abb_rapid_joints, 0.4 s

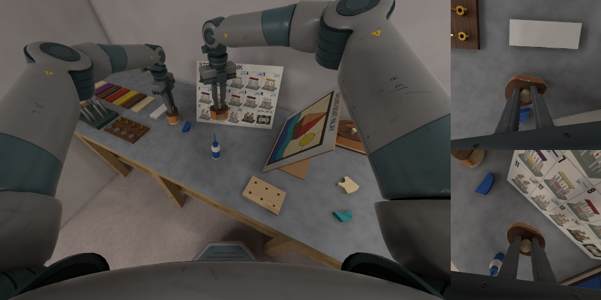R joints 107 4 -112 66 -66 79 32, 697 28 178, 0 0 -100, 42 -91 0, 20. L joints 98 21 -123 47 -63 75 95, 802 288 80, -1 0 -100, 97 -25 -1, 20. Torso joints 741. Base. Head 0 52. Camera 133 1 579, 62 0 -79, 0 -100 0
T_ROB_R: MoveAbsJ [107.3,3.8,-111.9,66.5,-65.5,78.5,32.1], vmax, fine, tool0;
T_ROB_R: g_MoveTo 20.0;
T_ROB_L: MoveAbsJ [98.4,21.1,-123.0,46.6,-63.0,74.7,95.0], vmax, fine, tool0;
T_ROB_L: g_MoveTo 20.0;
Set_torso [740.6];
Set_base [0.0,0.0,0.0];
Set_head [0.0,51.7];

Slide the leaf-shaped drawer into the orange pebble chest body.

T_ROB_R: MoveAbsJ [109.1,5.8,-111.2,66.1,-64.7,80.8,29.9], vmax, fine, tool0;
T_ROB_R: g_MoveTo 0.2;
T_ROB_L: MoveAbsJ [101.5,21.9,-122.6,50.2,-63.3,75.8,94.4], vmax, fine, tool0;
T_ROB_L: g_MoveTo 0.0;
Set_base [0.0,0.1,0.0];
